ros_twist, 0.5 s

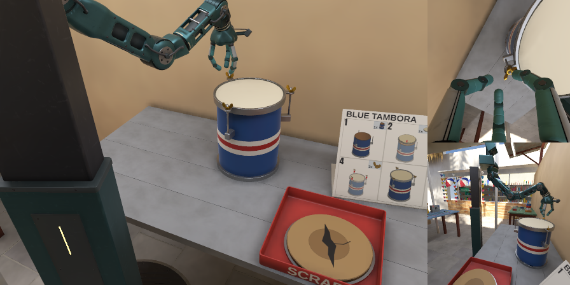R 530 -373 345, 1 0 -100, -95 31 -1, 35, tips 0 -21 153, 32 19 156, -17 10 151. Base. Camera -722 -416 831, 83 6 -55, 5 -100 -4

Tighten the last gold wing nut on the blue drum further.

twist: {linear: {x: 0.003, y: 0.003, z: 0.001}, angular: {x: 0.00, y: 0.00, z: 0.00}}
gripper: {position: 0.027}
thumb: {thumb_x: 0.000, thumb_y: 0.000, thumb_z: 0.000}
index: {index_x: -0.068, index_y: -0.041, index_z: -0.007}
middle: {middle_x: 0.000, middle_y: 0.000, middle_z: 0.000}
cmd_vel: {linear: {x: -0.001, y: 0.000}, angular: {z: -0.003}}
